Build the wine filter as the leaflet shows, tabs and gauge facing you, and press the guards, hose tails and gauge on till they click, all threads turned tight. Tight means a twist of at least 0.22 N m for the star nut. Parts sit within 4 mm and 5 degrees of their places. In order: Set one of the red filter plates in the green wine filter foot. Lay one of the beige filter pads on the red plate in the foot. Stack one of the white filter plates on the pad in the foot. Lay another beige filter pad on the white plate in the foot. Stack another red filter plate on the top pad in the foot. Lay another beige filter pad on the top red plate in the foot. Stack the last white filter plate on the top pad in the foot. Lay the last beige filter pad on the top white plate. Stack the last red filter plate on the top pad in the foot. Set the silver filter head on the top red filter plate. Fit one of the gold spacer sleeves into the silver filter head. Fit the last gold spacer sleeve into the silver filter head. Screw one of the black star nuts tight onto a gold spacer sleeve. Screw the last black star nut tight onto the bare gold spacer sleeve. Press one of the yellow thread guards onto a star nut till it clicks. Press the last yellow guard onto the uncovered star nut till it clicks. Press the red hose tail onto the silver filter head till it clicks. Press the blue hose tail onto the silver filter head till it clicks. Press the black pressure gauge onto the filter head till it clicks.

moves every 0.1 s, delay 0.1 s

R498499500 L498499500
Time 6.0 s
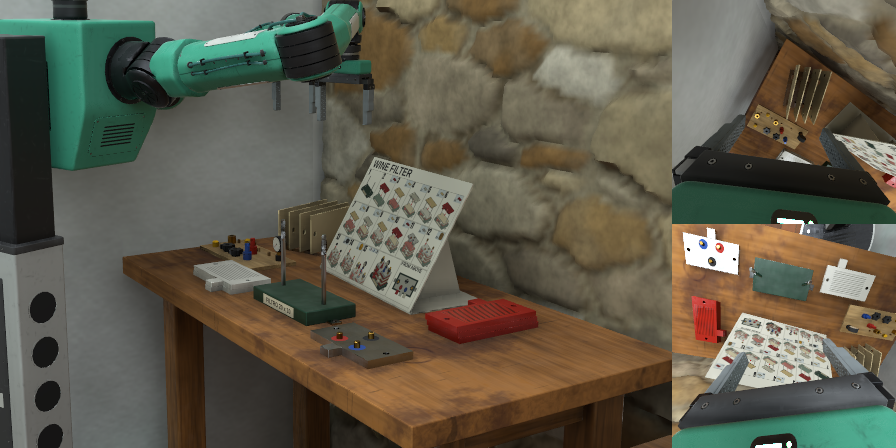C512 R504560794500600500420500560110e487518703 L472569923500600500581500441110e388550903

B500498499
B499493496
R499499498 B497485493
B496477490
B495470486
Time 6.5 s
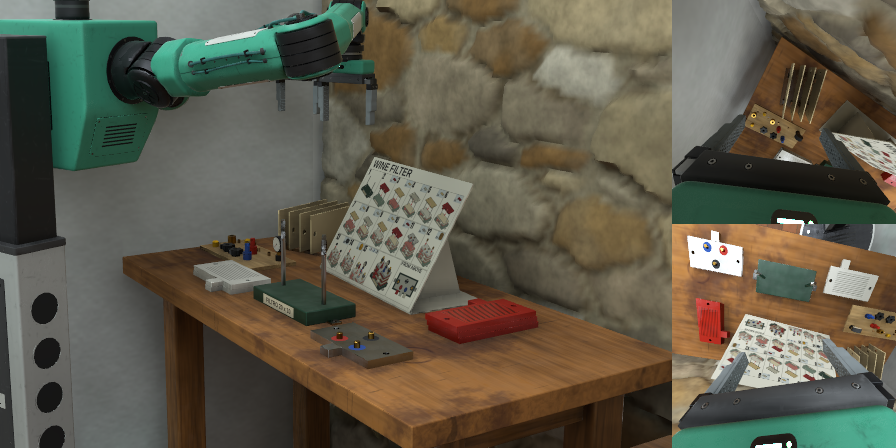C512 R507559789500600500421500561110e488517700 L476569919500600500580500440110e391550900

B494464482
B492458480
B491452478
B490447475
B490444473
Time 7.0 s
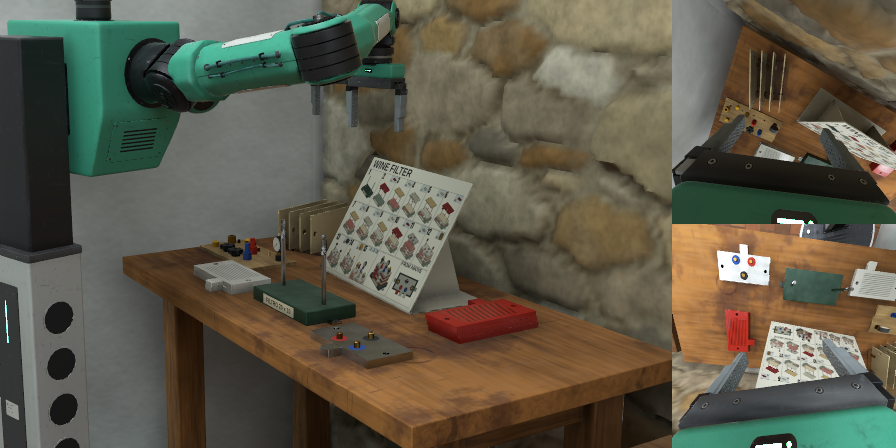C512 R520560764500600500425500566110e496517675 L498569896500600500576500435110e413549881

B489441472
B488438470
R498499500 B488437470
B488438470
B488438470
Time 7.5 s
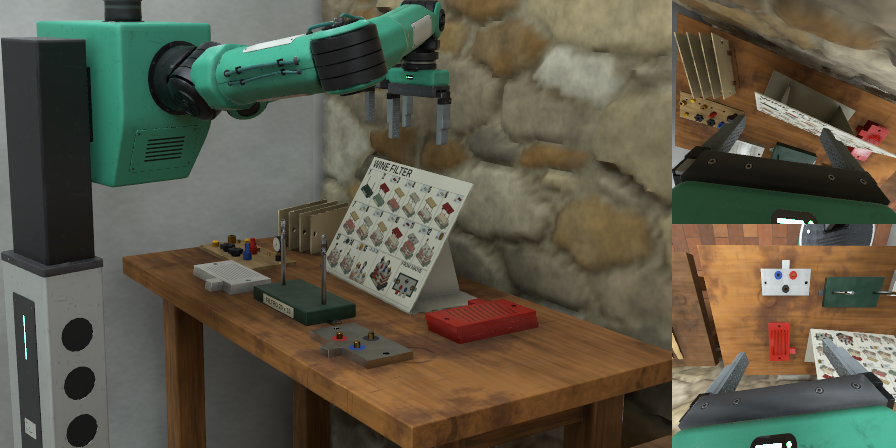C512 R540560717500600501433500575110e504517635 L533569850500600501567501426110e444550850

B489439471
B490442472
B490445473
B490450476
B491454478
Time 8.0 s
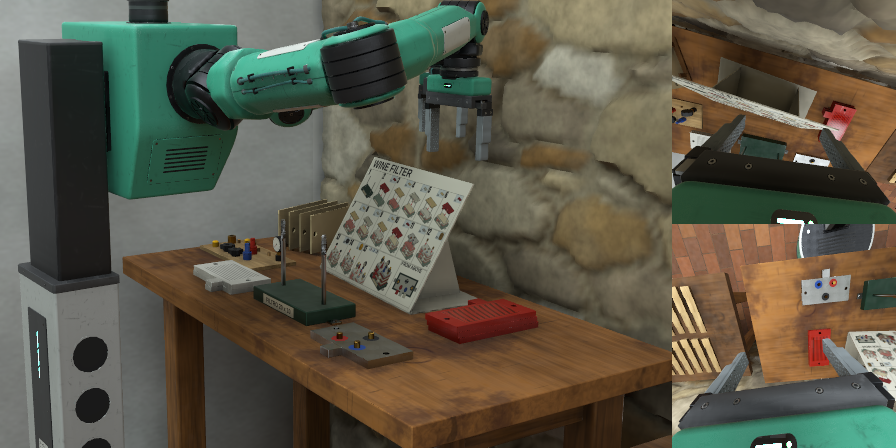C512 R552560677500600501441500581110e509518595 L558569810500600501560501420110e471550815

B493460480
L497499501 B494466484
B495473487
B497480491
B498488494
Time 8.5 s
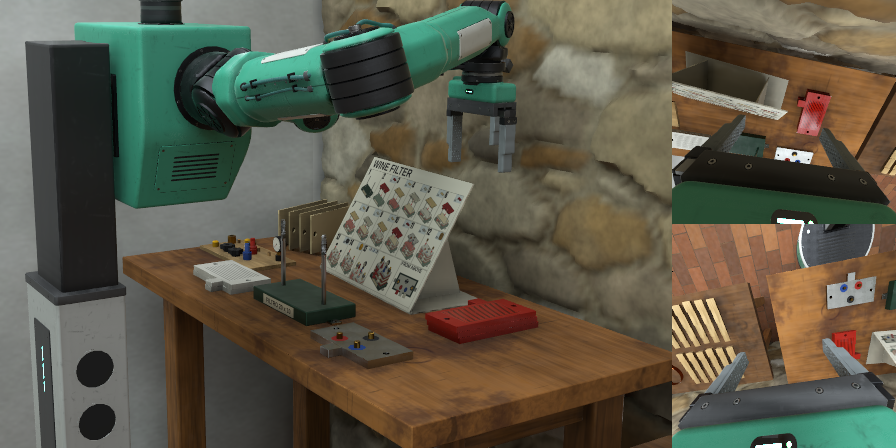C512 R557560646500600501447499585110e509518570 L573569779500600501554501416110e486550791

hold
hold
hold
hold
hold
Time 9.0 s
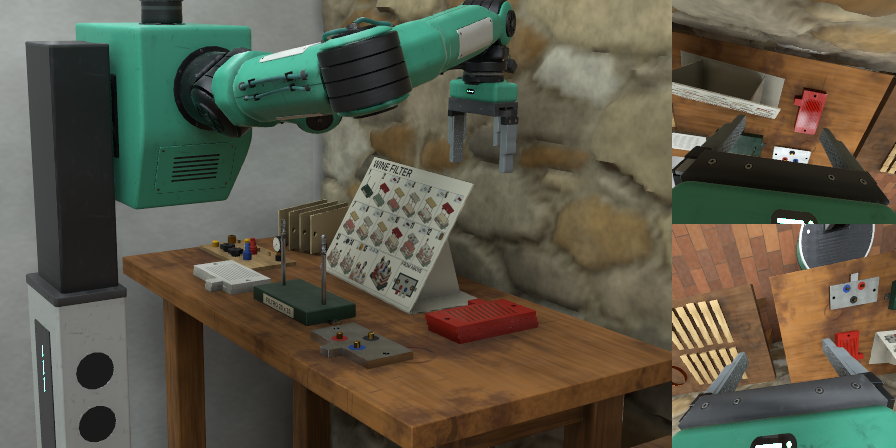C512 R557559645500600500447500585110e509518566 L574569777500600500553500415110e488550788

hold
hold
hold
hold
hold
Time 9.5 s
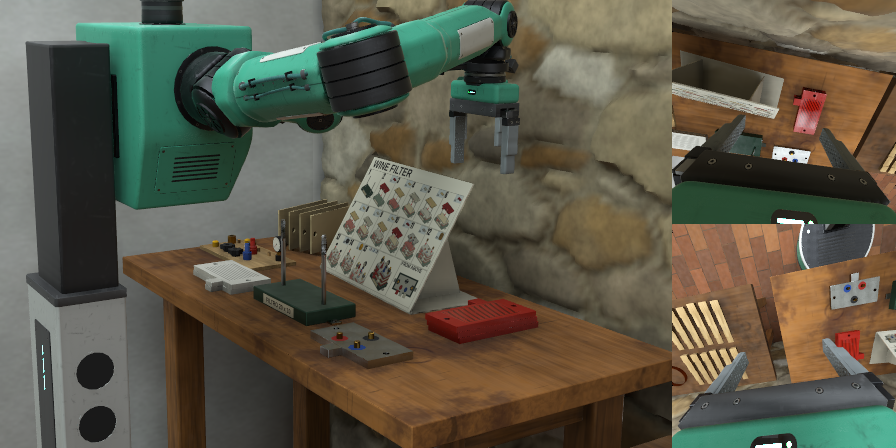C512 R558560644500600500448500585110e509518566 L574569776500600501553501415110e489550787

hold
R498495500e502499501 L498495500e501494498
R498489500e502493501 L498489500e501488498
R498483500e503489501 L498482500e501481498
R498477500e504487501 L497477500e502477497
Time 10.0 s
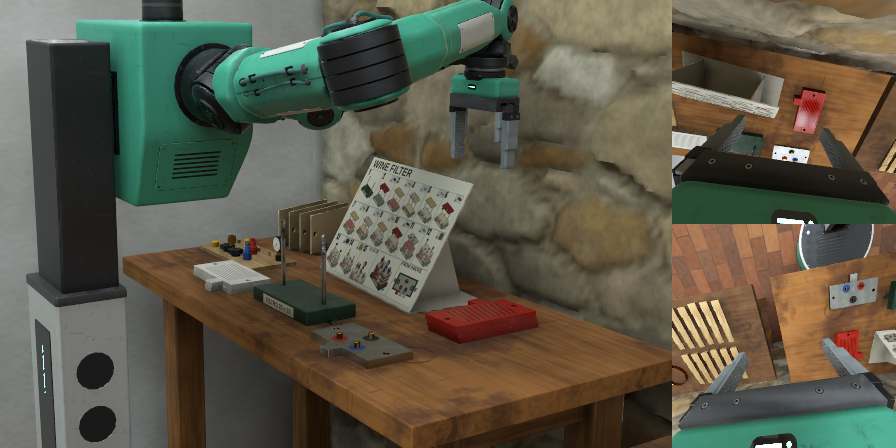C512 R558558644500600500448500585110e509516566 L574567776500600501553501415110e489548788

R498474500e504485501 L497475500e502475497
R498476500e504483501 L498476500e501475497
R499478500e503481501 L498478501e501475498
R499478501e503480501 L498478501e501475498
R498476501e503480501 L498477501e501475498
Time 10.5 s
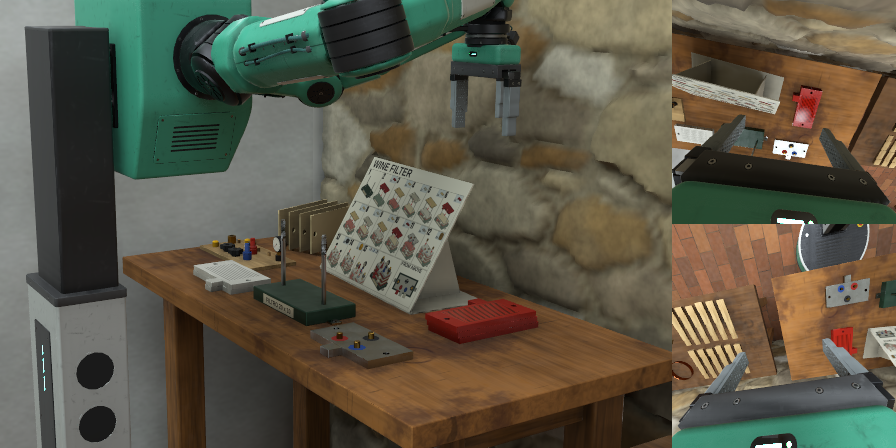C512 R558544644500600500448500585110e509506566 L574554776500600501553501415110e489536787

R497477500e502481501 L498477500e501475498
R498479500e502482501 L498479500e501477498
R498480500e503485501 L498480500e501478498
R498481500e503485501 L498481500e501479497
R498479500e503483501 L498479500e501477497
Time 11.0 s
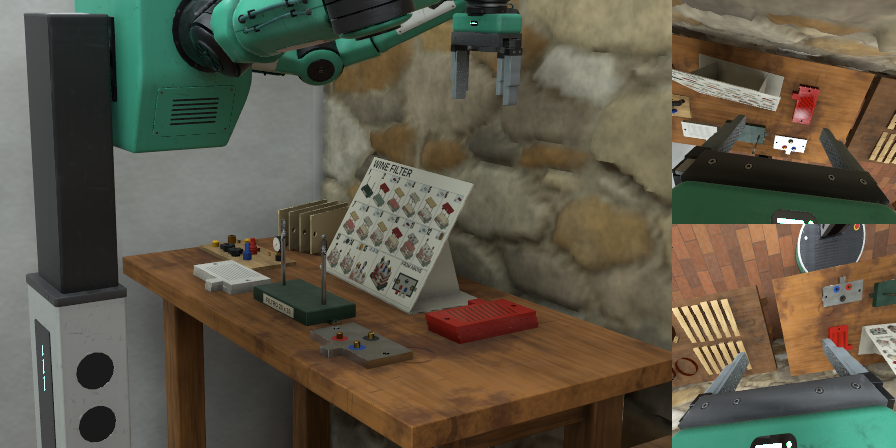C512 R558534644500600500448500585110e509494566 L574543776500600501553501415110e489525788

R498478500e503480501 L497479500e501477498
R498481501e502478501 L497481501e500478499
R498488501e501484501 L497488501e500484498
hold
hold
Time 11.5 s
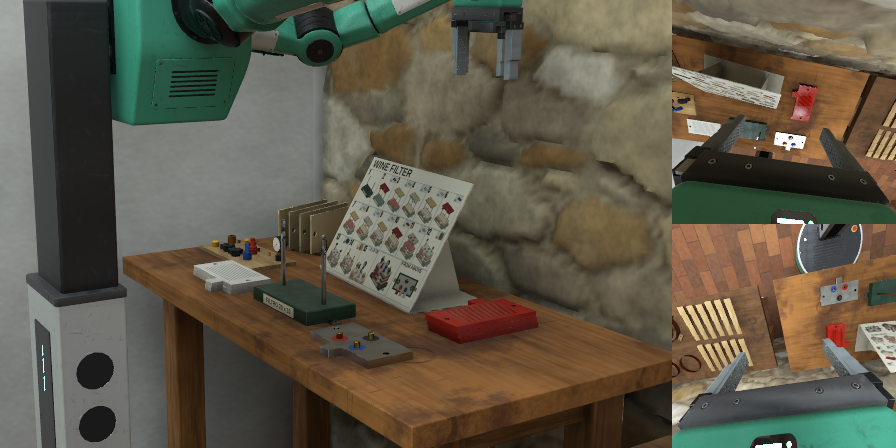C512 R558525644500600500448500585110e509483566 L574534776500600500553501415110e489515788

L499498500
hold
hold
R497498500
R498499500500501500500
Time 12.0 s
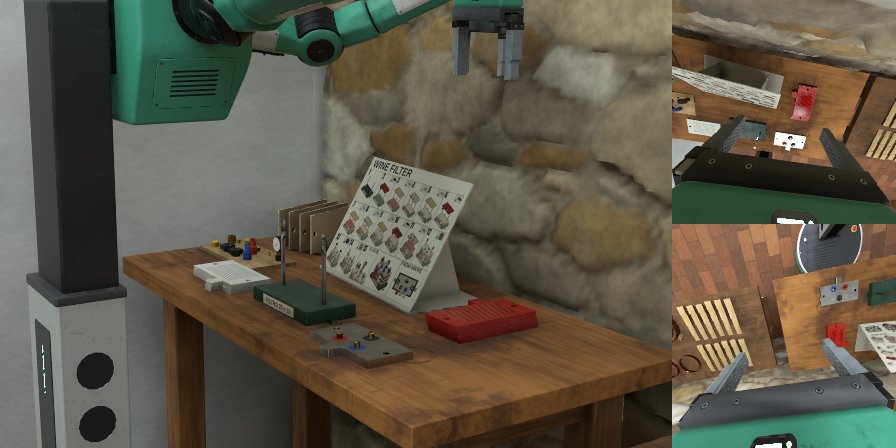C512 R558525644500600500448500585110e509483566 L574534776500600501553501415110e489515787

R500501501500503500500
R502504503501505500500
R504506504502508500500
R505509505502511500500e509513504
R507511507502514501500e512519504
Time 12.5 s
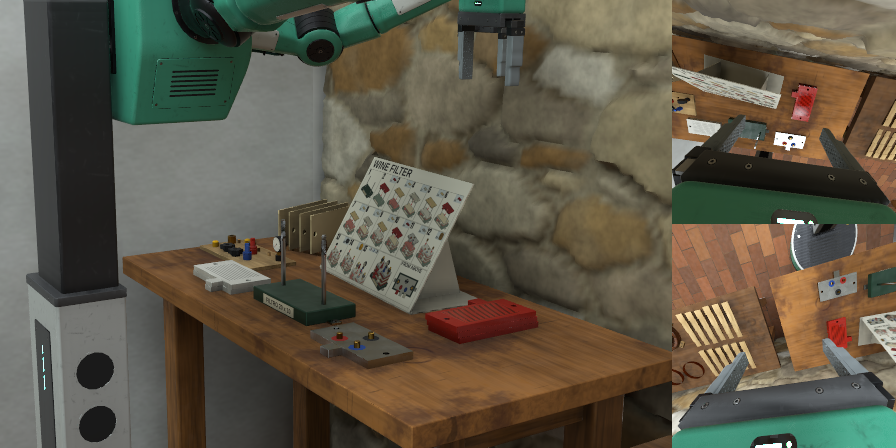C512 R560527645500600502456498590110e510484566 L574534776500600500553501415110e489515788

R508514508503516501500e513520506
R510516510503518501500e513519506
R511519512503521502500e515520508
R511522514503523502500e517521509
R511524516502524502500
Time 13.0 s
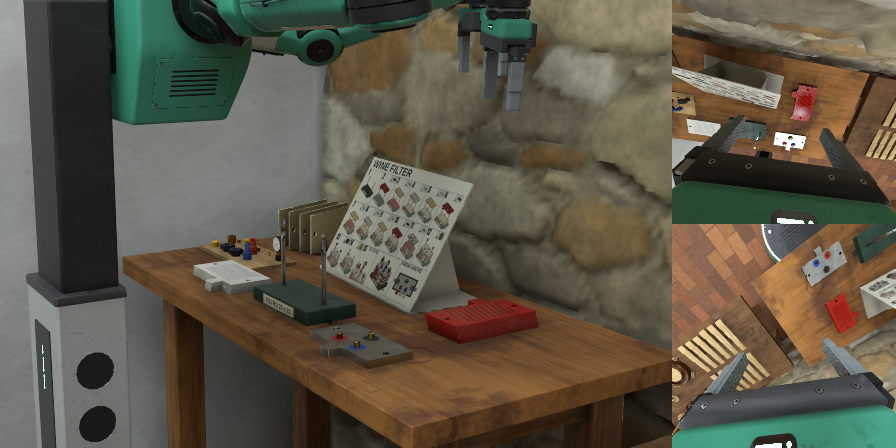C512 R565535650498600507485493599110e515492569 L574534776500600501553501415110e489515788

R512526518502526503500
R512528520502528504500
R512530522502529504500e518523515
R511533525501530504500
R510532527501531504500
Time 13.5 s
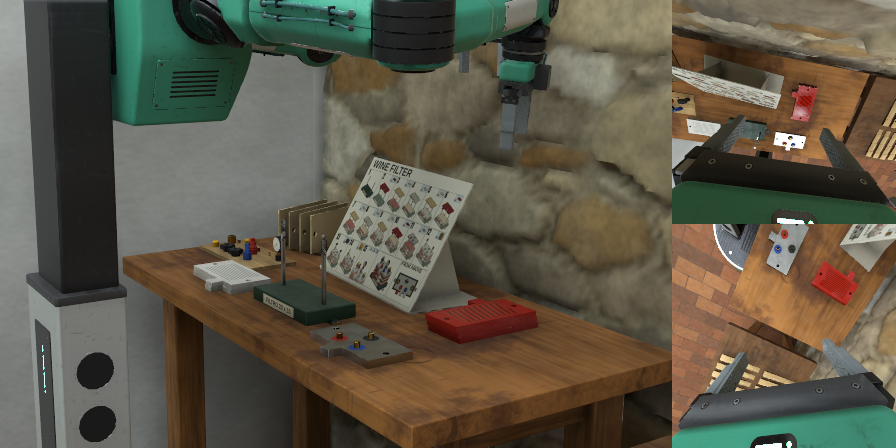C512 R573553661496599513540490591110e524505575 L574534776500600501553501415110e489515788

R508535529500532505500e519526522
R507535531500532504500e519523524
R506535534499532504500e519523526
R504536535499532504500e518524528
R503535536499532504500e517523529
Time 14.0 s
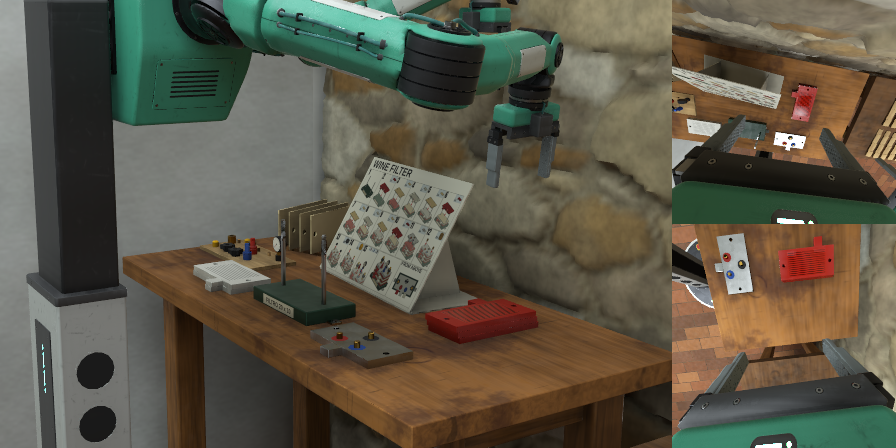C512 R579572677495599515585497553110e534518587 L574534776500600501553501415110e489515788

R501535537498532504500e517521531
R499533537498531503500e516519532
R497532537498529502500e515518533
R496530537498529501500e514517534
R495528537498528500500e513515535
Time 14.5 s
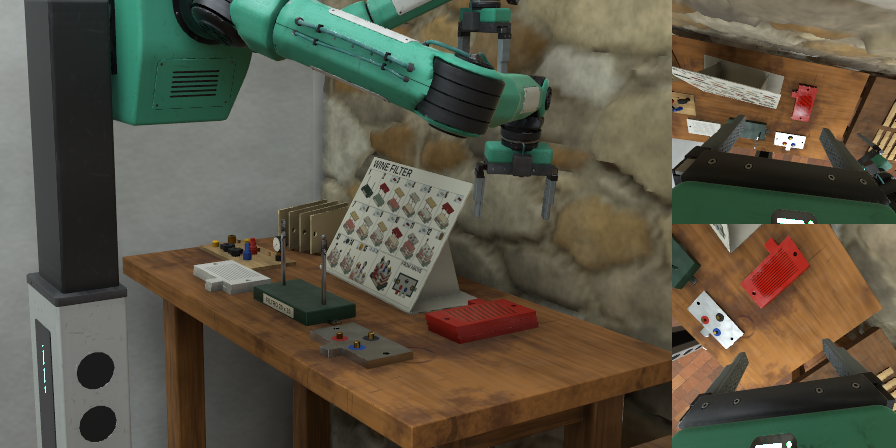C512 R579592697497599513600504498110e542528603 L574534776500600501553501415110e489515788

R494527536498526500500e511513534
R493525535499525500500e510511534
R493523534499524499500e509510533
R493520532500523498500e508508532
R493518530500521498500e507507530
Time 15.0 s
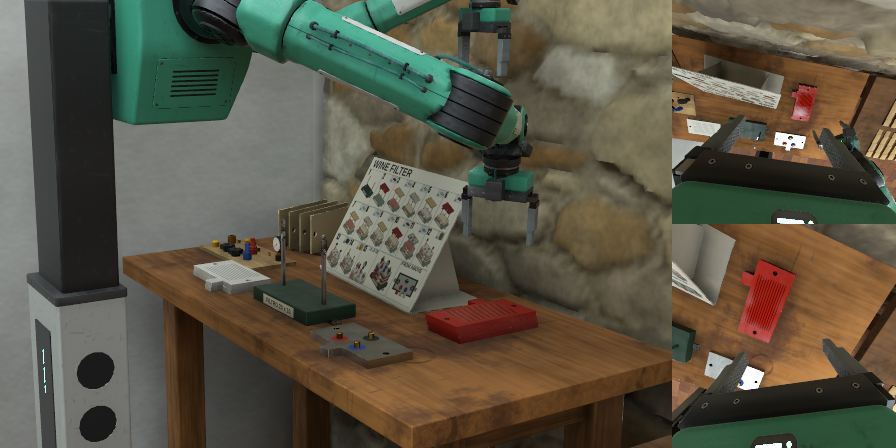C512 R577606716503599511588503452110e548535621 L574534776500600501553501415110e489515787

R492516527500519498500e506506529
R492514525500517498500e505505528
R493511524501516498500e504503526
R494510521501514498500e503503523
R495508518501512497500e502503520
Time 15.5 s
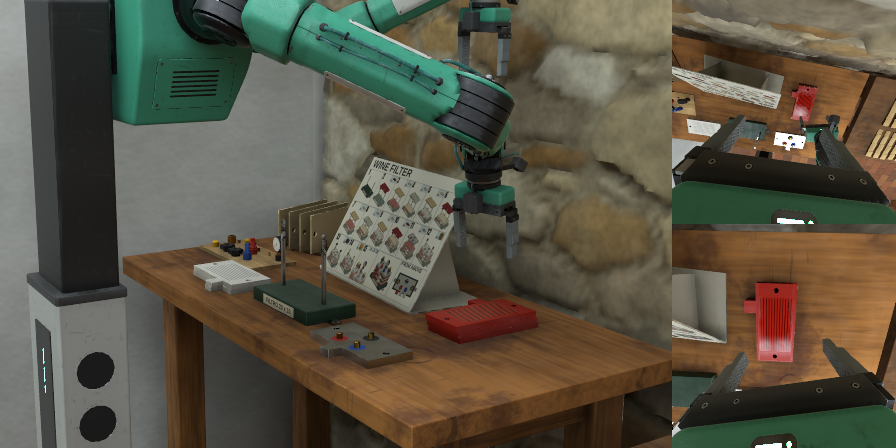C512 R574615730509599509567501426110e551537635 L574534776500600500553501415110e489515787

R494507515501510498500e501503518
R495505513501508498500e501502515
R496504510501506499500e501501513
R497502508501505499500e500501510
R498500504e500501507
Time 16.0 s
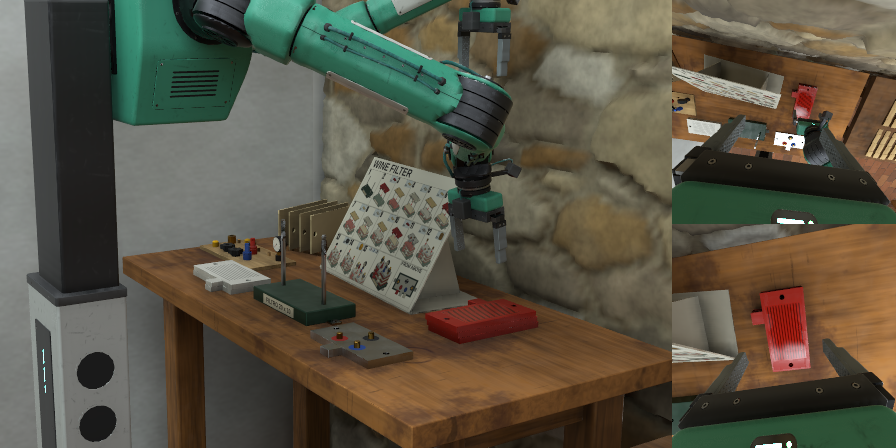C512 R573618737514599509555500416110e552538643 L574534776500600501553501415110e489515787

R498500502e500501504
hold
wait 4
R497498500
R497497500
hold
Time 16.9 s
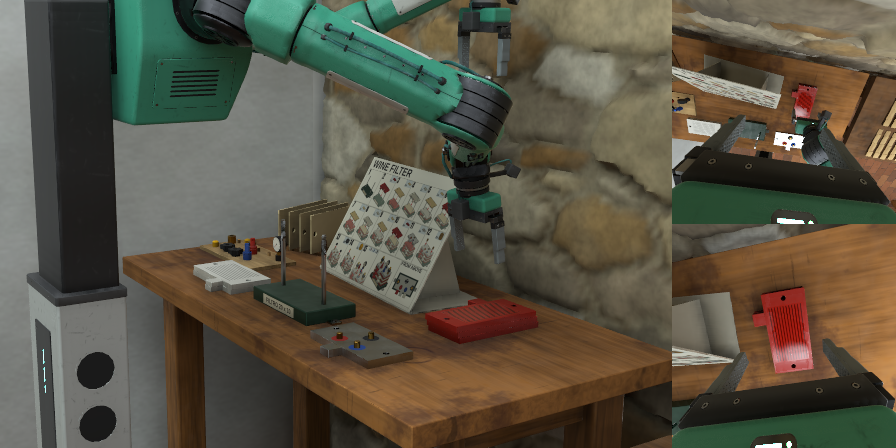C512 R572619738514599509553500416110e552538645 L574534776500600500553501415110e489515787

hold
R498500500 L497500501
R498507500 L494502507
R498515500 L489505516501499499460e493505518
R498527500500501499500 L482510529503497498460e485512533
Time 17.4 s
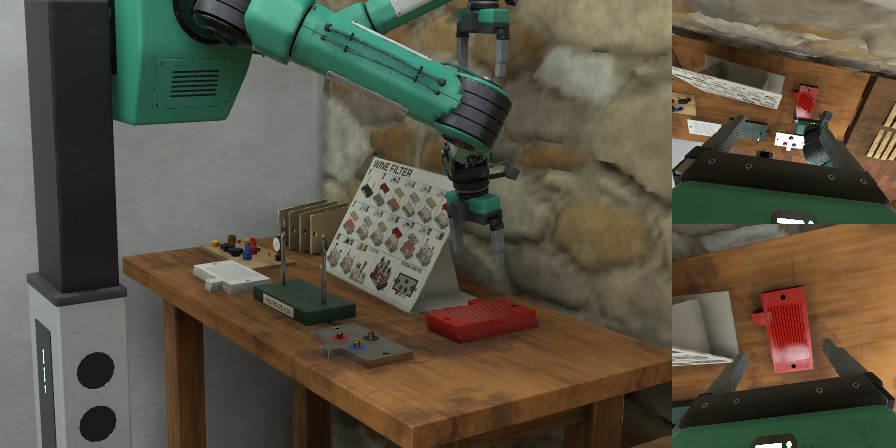C512 R572621738514599509554500416110e552539645 L573535778500600501554501416110e488516788

R498537501 L476515541503496497460e479517542
R498536501 L472518547503497497460e472514549
R498527500 L471518549503497497460e467503555
R499516499 L471518548504496497476e463494556
R498507499 L471517548504496496500e462490552
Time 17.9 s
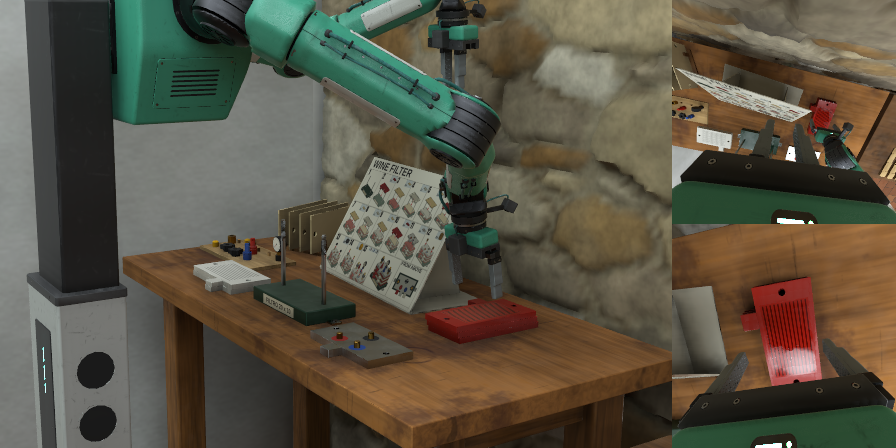C512 R572637738515598509553500415110e548546649 L561544801505600508559503419024e475523813

R499501500 L471518548503496497500e462497542
L471519548503496497500e464507532
R499499500 L472519548503496497500e464512526
L473518548503497496500e463511524
L472518548503497496500
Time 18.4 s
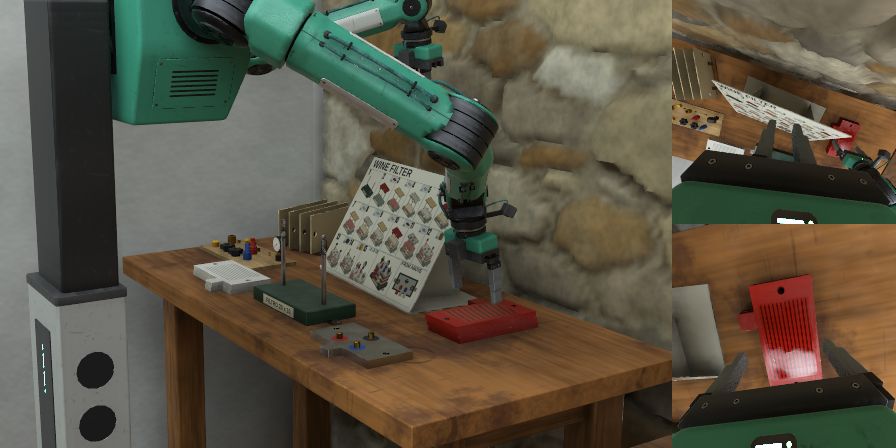C512 R572638738515598509553500415110e548547649 L546554827511598515565504424024e453524835

L471518548503496496500
L471519548504496497500
L472518548504496497500
L473518548503496496500
L473518547503496496500
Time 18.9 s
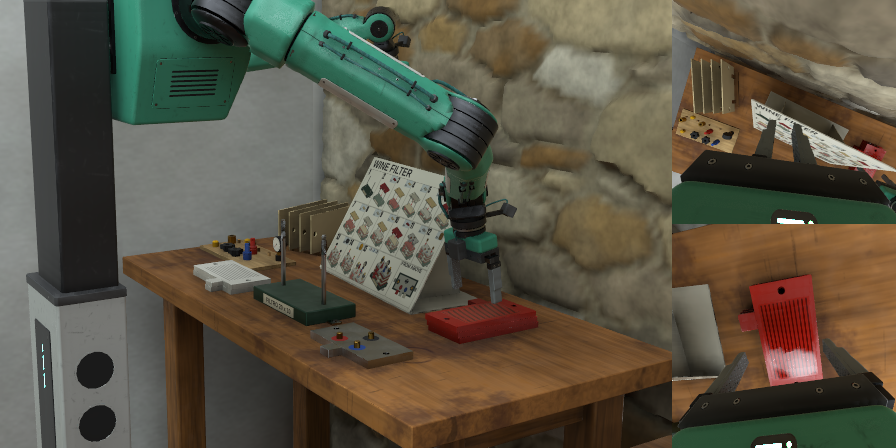C512 R572638738515598509553500415110e548547649 L531565853516596522570504429024e432529846

L472518547504497496500
L472518547504497496500
L472518548503496496500
L472519547503496495500
L474522544504497496500
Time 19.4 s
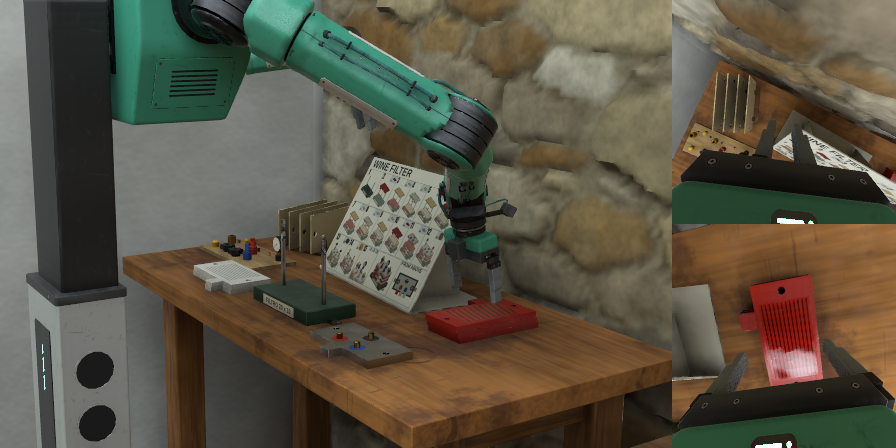C512 R572638738515598509553500415110e548547649 L517575880522593528575503434024e414532850

L476527541503497496500
L480535534503497497500
L483542529502498497500
L485547524502498497500
L486548523502498498500e503513494
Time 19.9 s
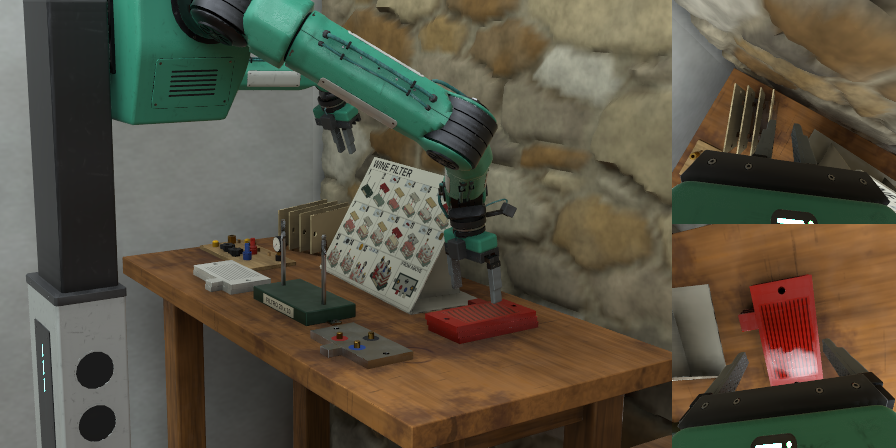C512 R572638738515598509553500415110e548547649 L506595900526591533578500437024e404537850

L488545519502498498500
L491538515
L494527508
L497514502501500499500
L499504499
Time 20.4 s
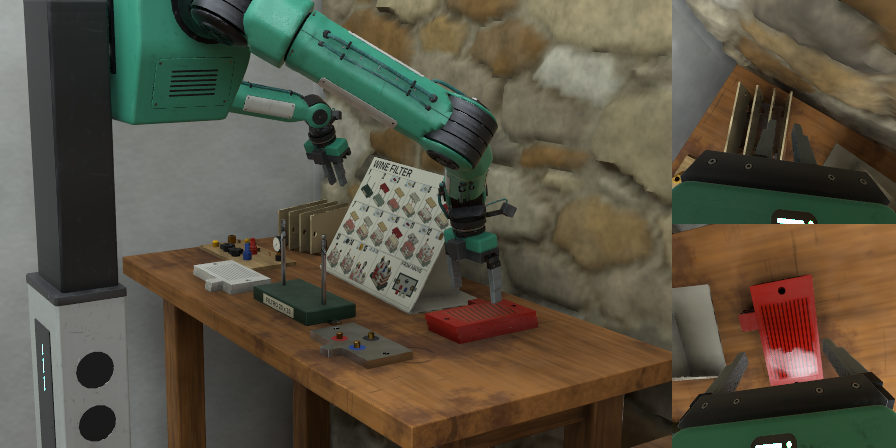C512 R572638738515598509553500415110e548547649 L501615908528589535579500439024e405543847

L499500498
hold
hold
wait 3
R500499498 L499497497
hold
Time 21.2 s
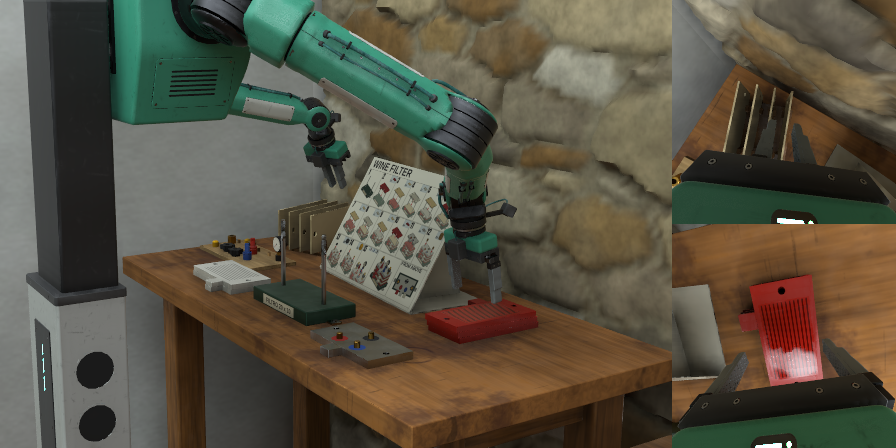C512 R572638738515598509553500415110e548547649 L501616908528589536579500439024e404544846

R500499498
L500498499
hold
hold
hold
hold
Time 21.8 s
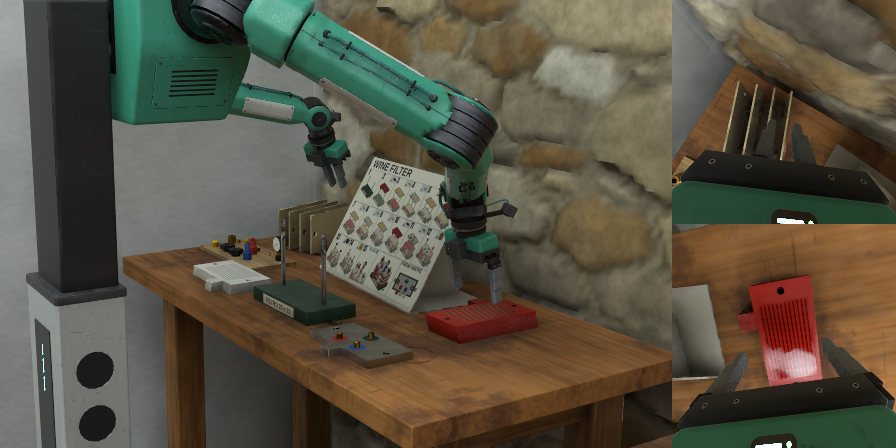C512 R572638738515598509553500415110e548547649 L501616908528589536579500439024e404544847

hold
R501503498
R503507497
R504513496500501500500
R504517496
R503517496
R501514497
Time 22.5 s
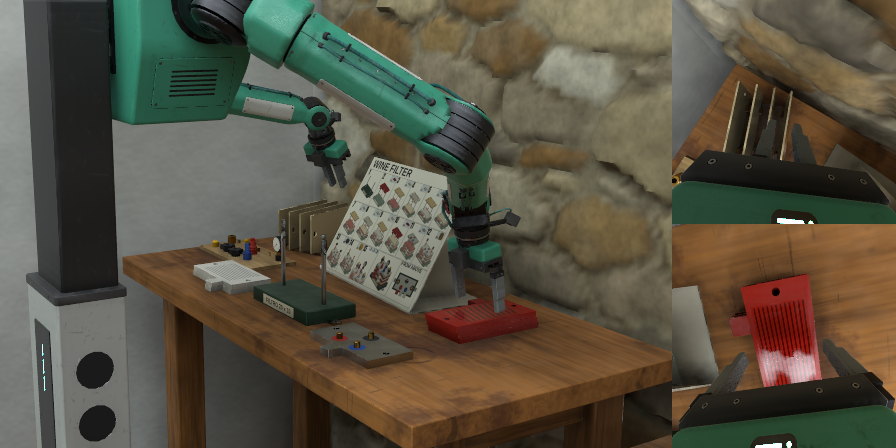C512 R574644737515598509552500415110e546549650 L501616908528589536579500439024e404544847

R500509499
R499505499
hold
hold
R500499499500500500480
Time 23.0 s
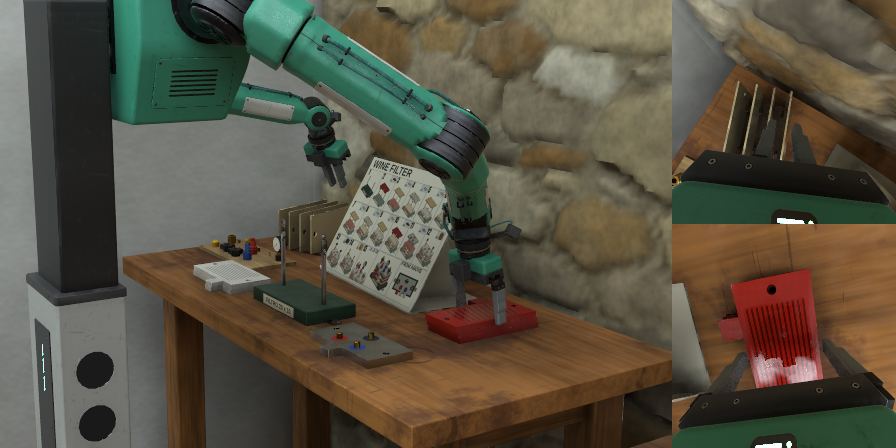C512 R574649737515598509552499415110e545552651 L501616908528589536579500439024e404544846

hold
R499499499
hold
hold
hold
R499493499
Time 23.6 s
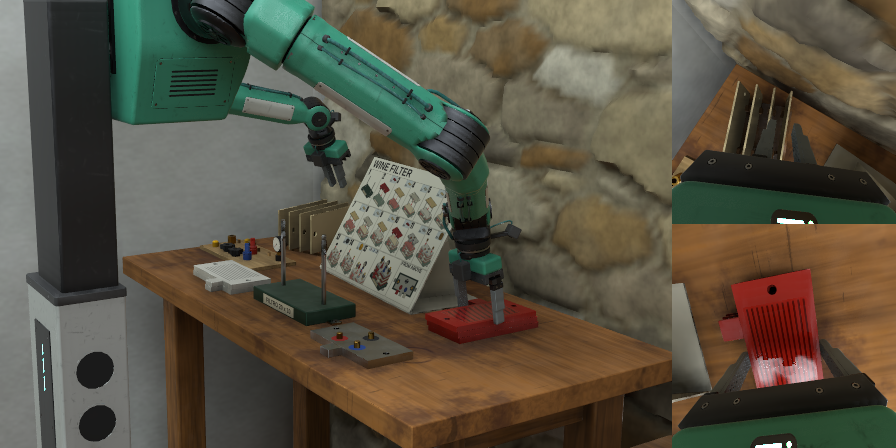C512 R574649737515598509552499415099e545552652 L501616908528589536579500439024e404544846

R498484499
R495471500500497500500
R489460502500494500500
R481452503499491501500
R475449505499489502500e512477494
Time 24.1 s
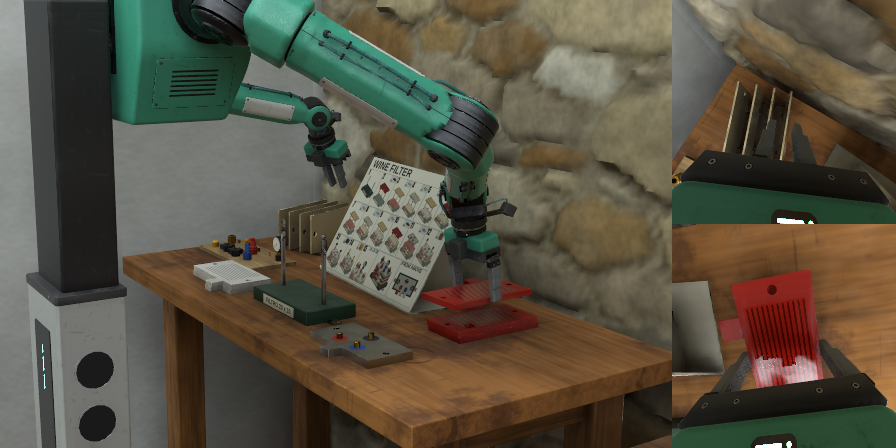C512 R571635737515598509557499418099e548547648 L501616908528589536579500439024e404544847

R473448506499488502500
R472449506498487502500
R469453506498485502500
R464460507499483502500
R456472509499479503500
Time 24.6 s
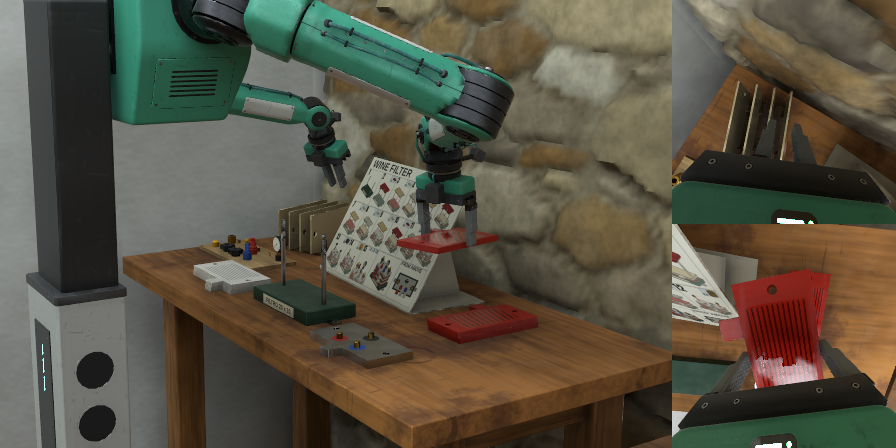C512 R555610741509599509576499435099e553536645 L501616908528589536579500439024e404544847

R449484511499476503500
R445492513499474503500
R443496513500473503500
R442497513500473503500e498504527
R441496512501473504500e497503530
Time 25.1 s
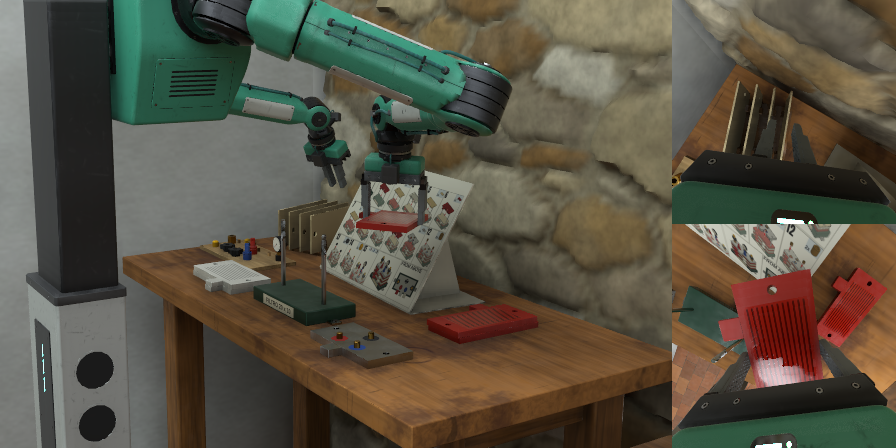C512 R530604747501600510596502471099e554535653 L501616908528589536579500439024e404544847

R442496512501473504500e496504531
R443496512502473503500e494506532
R442496512503473503500e492506533
R442496512504474504500e490506534
R442496512503476504500
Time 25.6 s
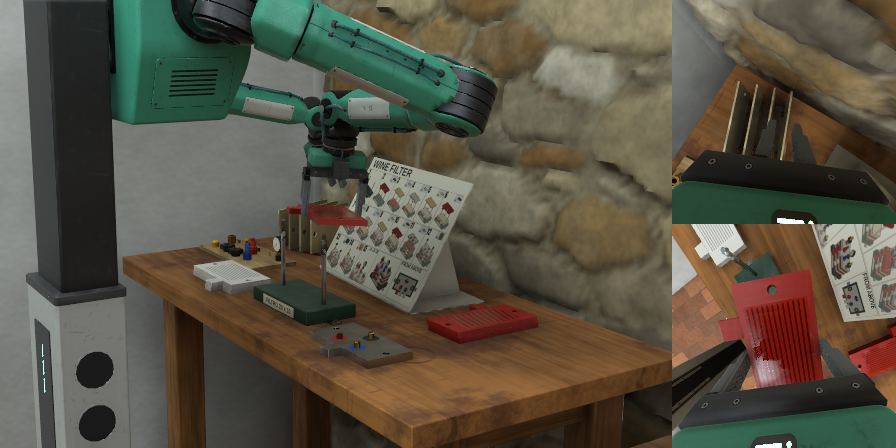C512 R499603755490599509597508522099e551537670 L501616908528589536579500439024e404544846

R444496511503480503500
R451499510503486502500
R460502508502492501500
R476504504
R489506501
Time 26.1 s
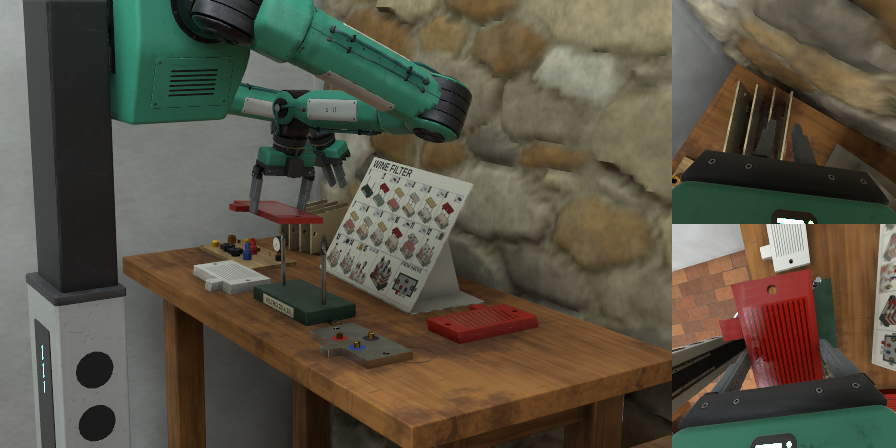C512 R470603762483598509585510552099e543542688 L501616908528589536579500439024e404544846

R497505499
R499503498
hold
hold
R500499499
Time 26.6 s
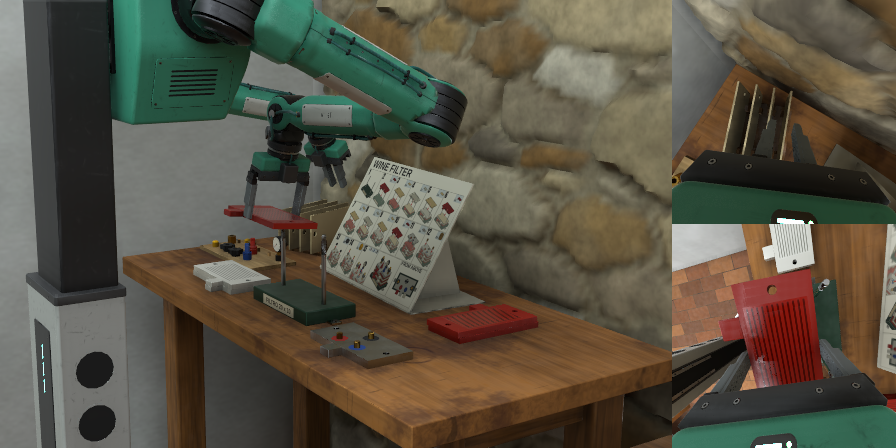C512 R469605762483598509585510552099e541544690 L501616908528589536579500439024e404544846

hold
hold
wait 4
R506499503
R515501509
R526503516
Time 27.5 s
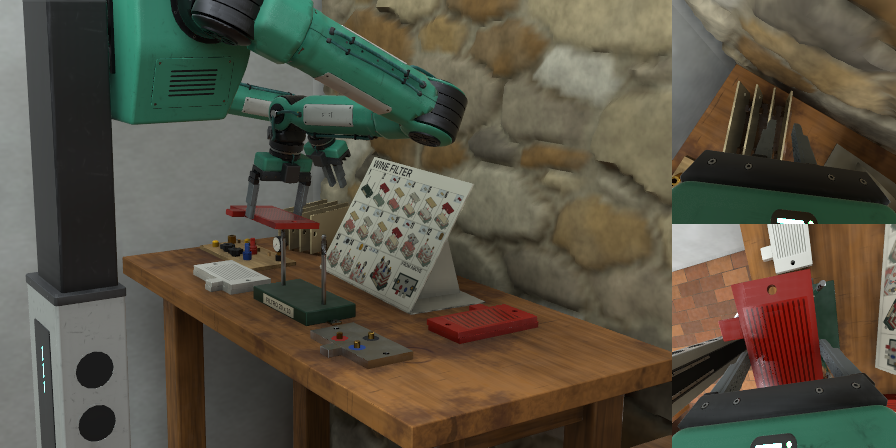C512 R471606763483598509585510552099e542544690 L501616908528589536579500439024e404544846

R533504520
R529506517500500499500
R520506511
R509504505
R503502501
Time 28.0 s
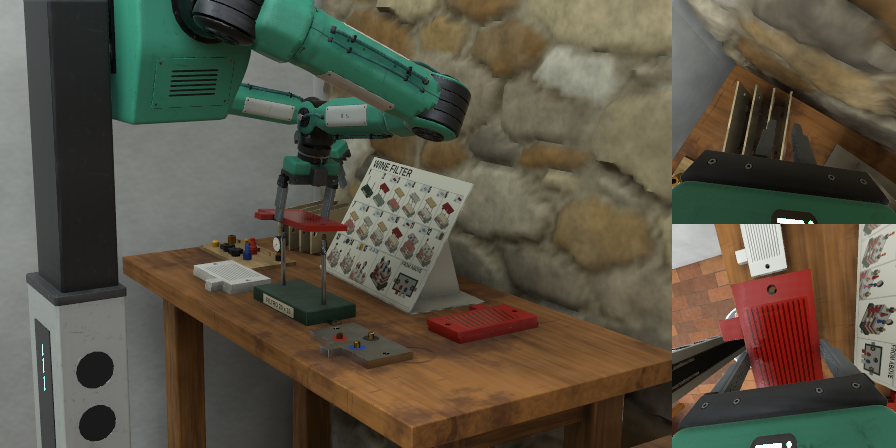C512 R485609772483598509585510552099e543542690 L501616908528589536579500439024e404544846

R499501499
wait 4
L499498498
hold
hold
hold
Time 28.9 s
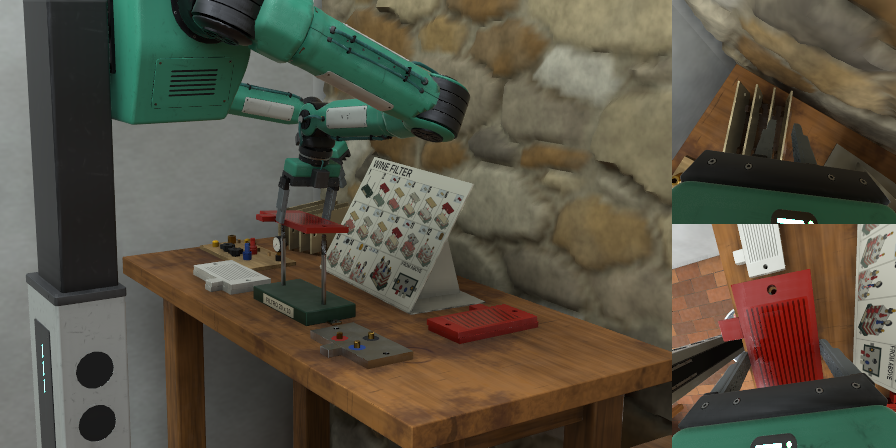C512 R485610772483598509585510552099e542542690 L501616908528589536579500439024e404544846

R500500498
R500501498
R500503498
R500505499
R499505499
R499503498
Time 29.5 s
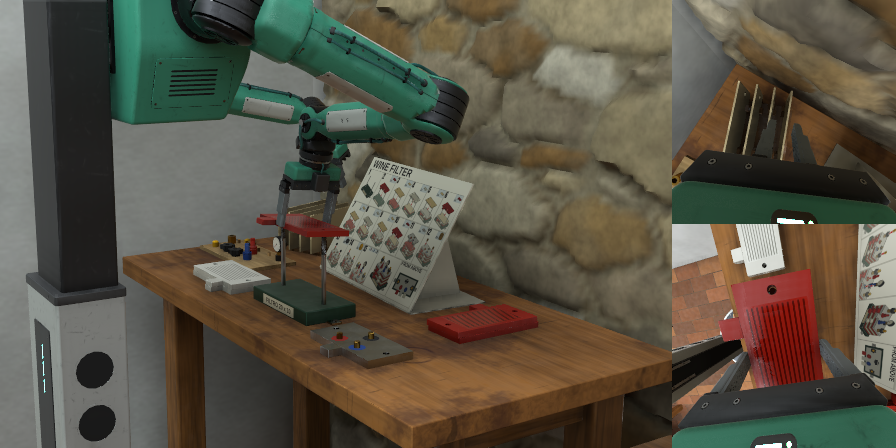C512 R485612772483598509585510552099e542543690 L501616908528589536579500439024e404544846

hold
hold
hold
R500505499
R501512499
R501517499
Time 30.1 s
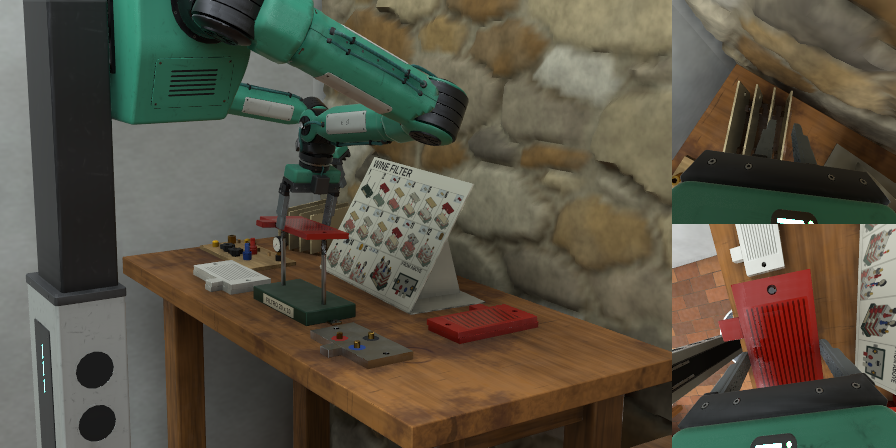C512 R485614772483598509585510552099e542544689 L501616908528589536579500439024e404544846

R501518500500500500500
R501515500
R501510500
R501504500
hold
